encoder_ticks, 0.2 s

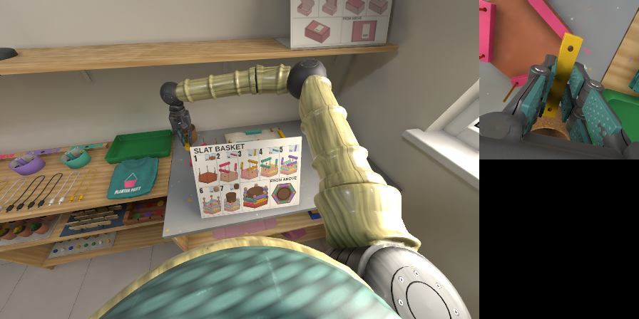R joints 103 24 74 92 -78 -80 74, 782 8 142, 0 0 -100, 16 99 0, 17. Torso joints 583. Base. Head -20 47. Camera 125 -28 651, 64 -23 -73, -34 -94 0
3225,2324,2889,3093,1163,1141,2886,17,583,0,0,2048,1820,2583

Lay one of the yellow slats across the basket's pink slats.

3220,2323,2882,3092,1159,1150,2886,0,583,0,0,2048,1821,2582
